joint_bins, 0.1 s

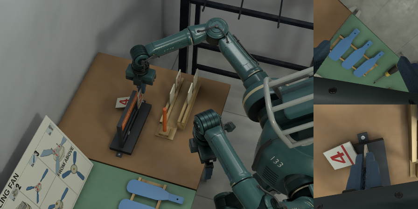R joints -49 115 39 81 -72 81 128, 464 -488 920, -1 -1 -100, -86 51 0, 4. L joints 135 16 -94 90 -47 98 -104, 353 13 1149, 0 0 -100, 0 100 0, 110. Torso joints 314. Base. Camera 648 827 2571, -11 -59 -80, -98 20 -1

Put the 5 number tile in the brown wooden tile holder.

140 117 124 147 120 133 139 0 128 128 128 128 128 128 128 255 128 128 128 128
